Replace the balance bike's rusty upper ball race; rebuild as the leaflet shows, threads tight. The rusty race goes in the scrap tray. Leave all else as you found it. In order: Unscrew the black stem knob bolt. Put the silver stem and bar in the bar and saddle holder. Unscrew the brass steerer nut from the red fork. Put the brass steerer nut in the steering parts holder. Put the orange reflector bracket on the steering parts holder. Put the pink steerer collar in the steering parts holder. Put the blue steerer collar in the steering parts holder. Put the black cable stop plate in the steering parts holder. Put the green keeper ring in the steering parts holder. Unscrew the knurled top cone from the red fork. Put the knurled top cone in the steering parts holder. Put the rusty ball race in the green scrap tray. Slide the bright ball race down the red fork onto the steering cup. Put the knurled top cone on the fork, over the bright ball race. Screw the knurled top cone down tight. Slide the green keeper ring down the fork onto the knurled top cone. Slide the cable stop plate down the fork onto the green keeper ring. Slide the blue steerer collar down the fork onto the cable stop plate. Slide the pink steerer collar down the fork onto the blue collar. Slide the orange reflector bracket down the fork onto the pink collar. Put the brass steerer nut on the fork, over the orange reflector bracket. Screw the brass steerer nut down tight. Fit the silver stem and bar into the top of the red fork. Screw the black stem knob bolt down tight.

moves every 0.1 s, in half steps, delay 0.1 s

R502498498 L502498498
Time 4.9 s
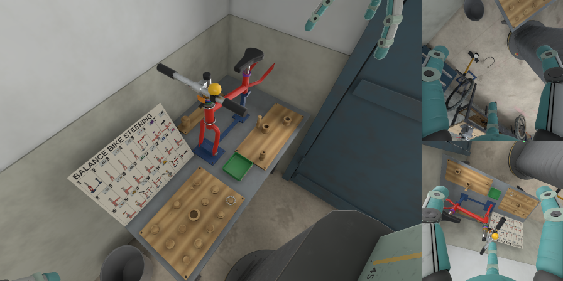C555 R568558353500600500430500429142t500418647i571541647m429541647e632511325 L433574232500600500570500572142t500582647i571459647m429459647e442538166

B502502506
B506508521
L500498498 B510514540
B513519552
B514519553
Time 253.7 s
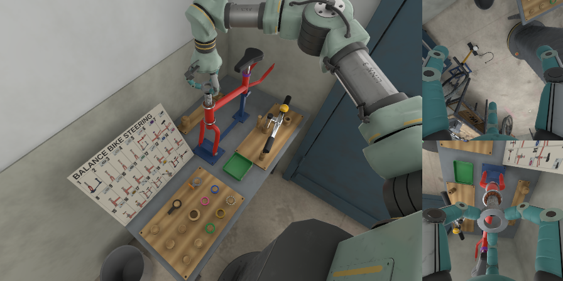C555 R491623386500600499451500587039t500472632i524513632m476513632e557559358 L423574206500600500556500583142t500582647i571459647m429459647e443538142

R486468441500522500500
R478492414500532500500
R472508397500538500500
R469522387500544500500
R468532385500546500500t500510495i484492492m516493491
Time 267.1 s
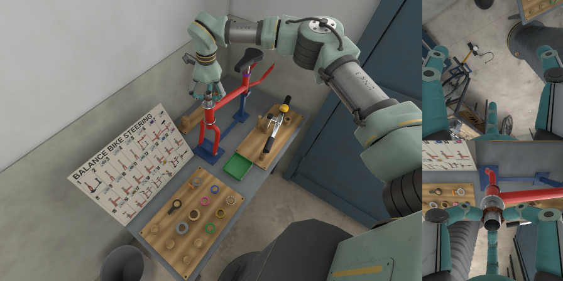C555 R492633386500600500593500536035t500475634i522513633m478513633e558570360 L422574206500600500556500583142t500582647i571459647m429459647e443538142

R502448498
R504444497
R509440493500498500500
R516442486500496500500
R532456471500490500500
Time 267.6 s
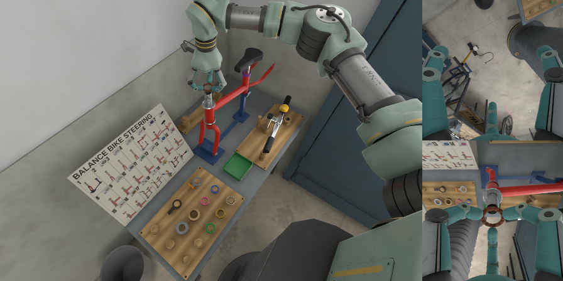C555 R492622386500600500593500537035t500475634i522513633m478513633e558564359 L423574206500600500556500583142t500582647i571459647m429459647e443538142

R549474457500484500500
R571498440500474500500e581512513
R583518428500466500500e592520512
R589538423500460500500
R587556426498458500500
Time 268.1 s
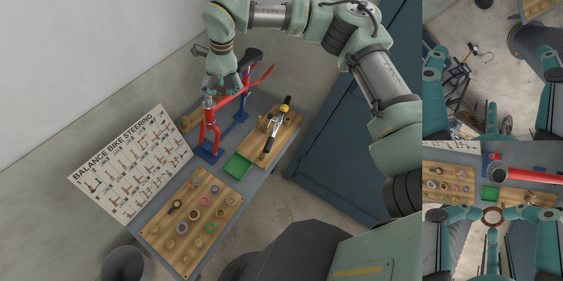C555 R503619377500600500587500549035t500475634i522513633m478513633e572562361 L422574206500600500556500583142t500582647i571459647m429459647e443539142

R576576433498456500500
R565592443498456500500
R548606455500458500500
R538614465500458500500
R525622476500460500500
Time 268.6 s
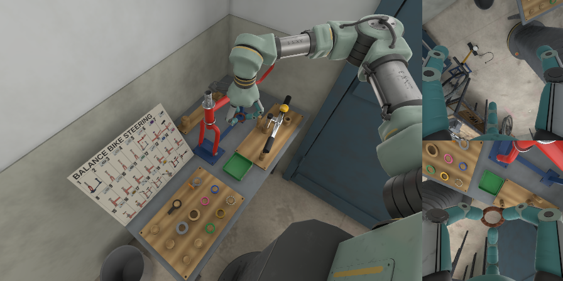C555 R519639362500600500564500577035t500475634i522513633m478513633e589571361 L423574206500600500556500583142t500582647i571459647m429459647e443539142

R518626483498462500500
R511628490500466500500
R509628493500466500500
R507626493500466502500
R507626493500464502500
